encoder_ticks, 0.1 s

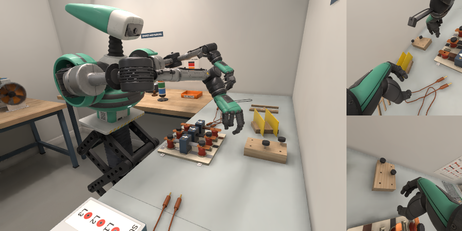R joints 107 5 -101 80 63 -92 107, 570 39 899, 0 -2 -100, 86 -52 1, 32, tips 14 24 124, 24 70 125, 6 70 125, -10 40 65, -22 40 59. L joints 112 93 -88 122 90 -65 11, 462 332 992, 0 0 -100, -94 34 0, 32, tips 15 -24 125, 23 -70 125, 6 -70 125, -10 -40 66, -22 -39 59. Torso joints 200. Base. Camera 701 -630 1216, -47 81 -36, 88 48 -6
3264,2108,896,2960,2759,1000,3262,32,14,24,124,24,70,125,6,70,125,-10,40,65,-22,40,59,3320,3104,1044,3434,3072,1306,2169,32,15,-24,125,23,-70,125,6,-70,125,-10,-40,66,-22,-39,59,200,0,0,2048

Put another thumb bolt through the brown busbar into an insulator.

3240,2101,906,2826,2733,1169,3013,32,15,24,124,24,71,125,6,70,125,-10,40,66,-21,40,60,3320,3105,1045,3434,3073,1305,2169,31,15,-24,125,23,-70,126,6,-70,125,-10,-40,66,-21,-39,59,200,0,0,2048
